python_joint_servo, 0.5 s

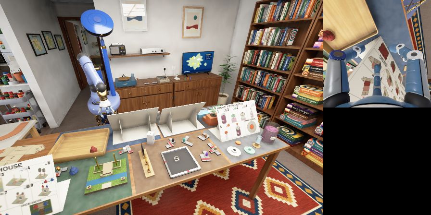R joints 11 20 30 115 -15 50 -91, 457 75 202, -3 -1 -100, -47 88 0, 64, tips 0 -40 147, 35 20 147, -35 20 147. Torso joints 580. Base. Camera 1567 207 801, -84 28 -47, 32 95 -2
arm.servo_j([0.197, 0.355, 0.516, 2.003, -0.255, 0.870, -1.595])
arm.gripper.move(0.064)
arm.move_thumb(0.000, -0.040, 0.147)
arm.move_index(0.035, 0.020, 0.147)
arm.move_middle(-0.035, 0.020, 0.147)
torso.move(0.580)
base.move(0.000, 0.000, 0.000)

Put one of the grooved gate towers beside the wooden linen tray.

arm.servo_j([0.203, 0.336, 0.522, 2.021, -0.245, 0.867, -1.600])
arm.move_thumb(0.000, -0.039, 0.147)
base.move(-0.016, 0.106, -0.002)
